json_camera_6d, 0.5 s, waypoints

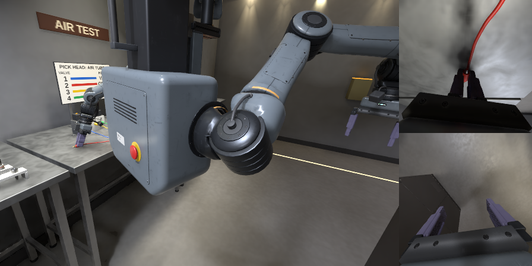R 548 12 577, -7 94 35, -68 -30 67, 94. L -677 61 1003, -30 95 7, 74 28 -61, 14. Base. Camera 470, 7 -94 -35
{"right": {"position": [0.548, 0.012, 0.577], "rotation": [-0.730, 0.189, -0.657, -0.680, -0.299, 0.670], "gripper": 0.094}, "left": {"position": [-0.677, 0.061, 1.003], "rotation": [0.599, 0.135, 0.789, 0.742, 0.278, -0.611], "gripper": 0.014}, "base": [0.000, 0.000, 0.000]}

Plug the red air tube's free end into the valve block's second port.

{"right": {"position": [0.548, 0.012, 0.577], "rotation": [-0.730, 0.189, -0.657, -0.680, -0.299, 0.670], "gripper": 0.094}, "left": {"position": [-0.685, -0.022, 1.006], "rotation": [0.791, 0.233, 0.566, 0.481, 0.335, -0.810], "gripper": 0.000}, "base": [0.000, 0.000, 0.000]}
